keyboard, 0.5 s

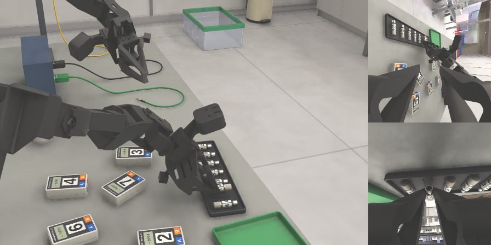R 67 532 669, 67 73 13, -19 -1 98, 11. L -79 392 856, 47 47 -75, 4 -86 -51, 30. Camera 561, 1 51 86, 100 -2 0

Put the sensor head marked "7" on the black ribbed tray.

R> d1 f4 x10
